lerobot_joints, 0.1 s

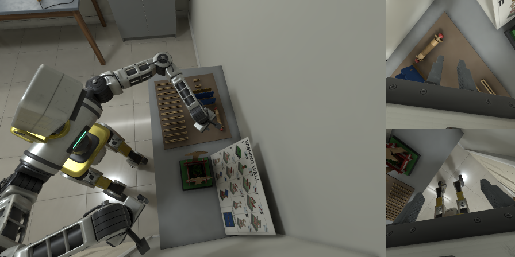R joints 132 28 -107 79 -55 101 -125, 450 -143 449, 0 0 -100, -10 -100 0, 110. L joints 90 59 -100 93 66 -77 19, 523 385 166, 27 28 -92, -29 -89 -35, 28. Torso joints 458. Base. Camera 584 -62 1123, -13 38 -92, 91 42 4
{"right_j1.pos": 132.2, "right_j2.pos": 28.0, "right_j3.pos": -106.6, "right_j4.pos": 79.5, "right_j5.pos": -55.0, "right_j6.pos": 101.4, "right_j7.pos": -125.0, "right_grip.pos": 100, "left_j1.pos": 89.7, "left_j2.pos": 59.3, "left_j3.pos": -99.5, "left_j4.pos": 93.0, "left_j5.pos": 66.2, "left_j6.pos": -76.8, "left_j7.pos": 18.8, "left_grip.pos": 25, "t1.pos": 457.8, "forward.pos": 0.0, "left.pos": 0.0, "turn_left.pos": 0.0}

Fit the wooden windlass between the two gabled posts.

{"right_j1.pos": 132.0, "right_j2.pos": 28.2, "right_j3.pos": -106.7, "right_j4.pos": 79.9, "right_j5.pos": -55.1, "right_j6.pos": 101.1, "right_j7.pos": -124.9, "right_grip.pos": 100, "left_j1.pos": 87.1, "left_j2.pos": 62.4, "left_j3.pos": -101.6, "left_j4.pos": 91.5, "left_j5.pos": 62.7, "left_j6.pos": -70.0, "left_j7.pos": 8.2, "left_grip.pos": 25, "t1.pos": 460.2, "forward.pos": -0.3, "left.pos": 0.0, "turn_left.pos": 0.0}
